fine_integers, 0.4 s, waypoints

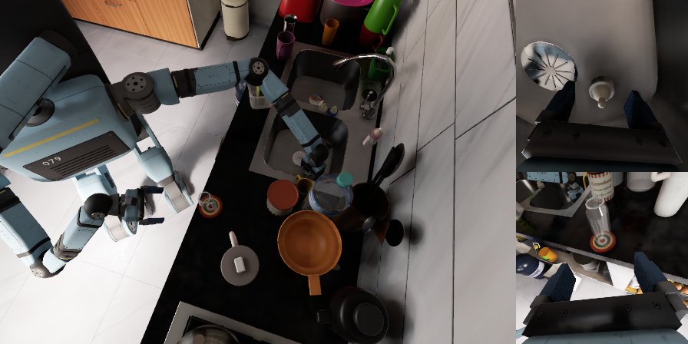R 418 181 1029, 28 84 -47, 95 -32 0, 94. L 476 808 772, 0 0 -100, 98 17 0, 79. Camera 768 356 1871, -33 19 -92, 47 88 1
41799,18120,102873,-18477,-13223,-11123,9400,47562,80793,77223,-20190,-24056,-53,7907

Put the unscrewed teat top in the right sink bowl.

41780,18087,102890,-18477,-13220,-11126,9400,47117,80333,85596,-20135,-24003,-2047,8657
